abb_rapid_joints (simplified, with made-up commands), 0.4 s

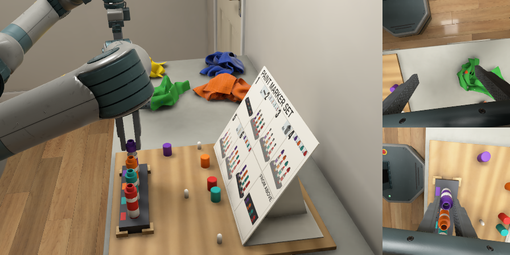R joints 113 14 -102 115 -71 76 12, 464 18 129, 0 0 -100, 99 -11 0, 28. L joints 116 68 -87 117 -68 109 -127, 456 396 243, 0 0 -100, 0 100 0, 128. Torso joints 583. Camera 496 -974 746, 12 86 -50, 99 -16 -4
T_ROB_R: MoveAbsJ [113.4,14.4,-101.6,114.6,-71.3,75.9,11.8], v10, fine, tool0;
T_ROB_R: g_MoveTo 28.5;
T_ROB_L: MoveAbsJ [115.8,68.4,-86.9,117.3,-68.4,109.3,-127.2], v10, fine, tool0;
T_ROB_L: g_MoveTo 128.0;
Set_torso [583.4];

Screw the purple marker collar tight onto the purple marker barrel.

T_ROB_R: MoveAbsJ [112.6,14.3,-102.2,114.8,-72.4,75.4,12.2], v20, fine, tool0;
T_ROB_R: g_MoveTo 0.0;
